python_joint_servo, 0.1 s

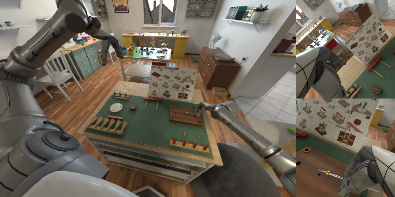R joints 51 34 -54 84 58 -48 38, 740 -52 59, -14 36 -92, 93 37 1, 0, tips 18 43 122, 19 58 123, 7 47 72, -11 45 64. L joints 30 89 10 125 88 -94 43, 509 444 459, 0 0 -100, -100 0 0, 104, tips 9 10 133, 25 -112 135, 7 -113 135, -11 -113 131. Torso joints 722. Base. Camera 130 41 648, 66 35 -66, 47 -88 0
right.servo_j([0.895, 0.585, -0.950, 1.459, 1.004, -0.833, 0.669])
right.gripper.move(0.000)
right.move_thumb(0.018, 0.043, 0.122)
right.move_index(0.019, 0.058, 0.123)
right.move_middle(0.007, 0.047, 0.072)
right.move_ring(-0.011, 0.045, 0.064)
left.servo_j([0.526, 1.560, 0.176, 2.184, 1.535, -1.641, 0.751])
left.gripper.move(0.104)
left.move_thumb(0.009, 0.010, 0.133)
left.move_index(0.025, -0.112, 0.135)
left.move_middle(0.007, -0.113, 0.135)
left.move_ring(-0.011, -0.113, 0.131)
torso.move(0.722)
base.move(0.000, 0.000, 0.000)

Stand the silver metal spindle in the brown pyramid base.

right.servo_j([0.894, 0.599, -0.953, 1.492, 0.985, -0.815, 0.637])
right.move_thumb(0.018, 0.045, 0.121)
right.move_index(0.020, 0.056, 0.122)
right.move_ring(-0.011, 0.044, 0.064)
left.servo_j([0.525, 1.560, 0.177, 2.185, 1.535, -1.641, 0.752])
